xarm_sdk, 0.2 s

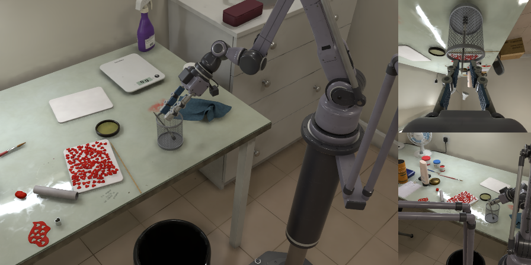R 466 -68 123, 61 36 -71, -51 86 0, 24. Camera 282 922 917, 7 -75 -66, -99 -11 2
arm.set_servo_cartesian([465.6, -67.5, 123.5, 180.0, 44.7, -149.5])
arm.set_gripper_position(193)

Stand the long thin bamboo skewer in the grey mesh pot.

pass
